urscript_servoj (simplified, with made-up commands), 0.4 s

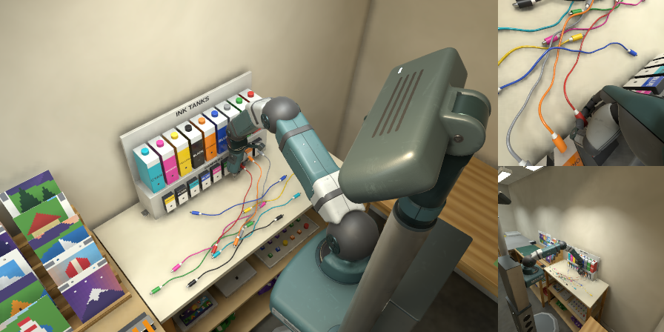R joints 19 66 75 31 -116, 627 -235 42, 18 -64 -75, 0 76 -65, 0, tips 20 39 105, 18 60 107, 6 45 62. Torso joints 788. Base. Camera -111 531 1197, 46 -50 -74, -73 -68 1
servoj([0.3319, 1.1506, 1.3103, 0.5330, -2.0188])
rq_move(255)
set_thumb([0.020, 0.039, 0.105])
set_index([0.018, 0.060, 0.107])
set_middle([0.006, 0.045, 0.062])
set_torso([0.788])
set_base([0.000, 0.000, 0.0000])

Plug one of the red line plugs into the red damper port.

servoj([0.3294, 1.1518, 1.2996, 0.5227, -2.0424])
set_thumb([0.022, 0.061, 0.091])
set_index([0.024, 0.037, 0.089])
set_middle([0.006, 0.045, 0.063])
